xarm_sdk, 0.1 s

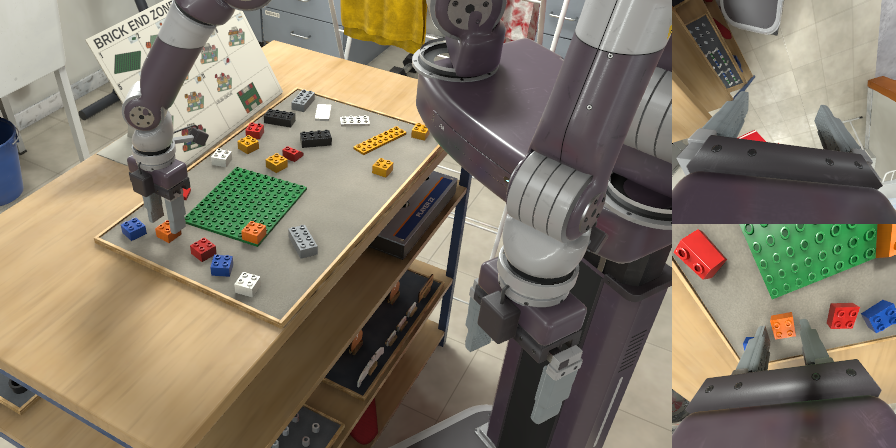R 478 -414 47, 0 1 -100, -43 90 1, 43. L 317 265 259, 0 0 -100, 0 100 0, 94. Base. Camera 713 592 832, -39 -68 -62, -87 49 1
right.set_servo_cartesian([477.8, -414.1, 46.6, 179.4, 0.1, -154.6])
right.set_gripper_position(392)
left.set_servo_cartesian([317.0, 265.4, 258.9, -180.0, -0.1, 180.0])
left.set_gripper_position(850)
base.move(0.0, 0.0, 0.0)

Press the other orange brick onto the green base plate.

right.set_servo_cartesian([477.5, -414.9, 33.8, 179.5, 0.1, -154.6])
left.set_servo_cartesian([317.1, 265.2, 258.9, -180.0, 0.0, 180.0])
